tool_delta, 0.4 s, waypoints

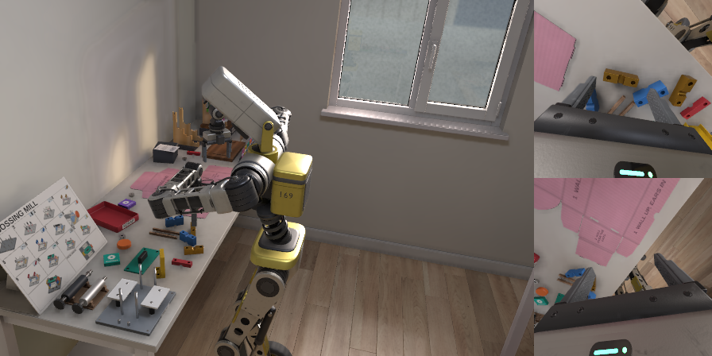R -170 841 1893, 1 100 0, 86 -1 52, 104. L -236 998 1639, 1 100 0, 16 0 -99, 90. Base. Camera 1072, 3 44 90, 100 -6 0

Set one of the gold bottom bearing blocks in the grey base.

L494497543501500500500 B500500500
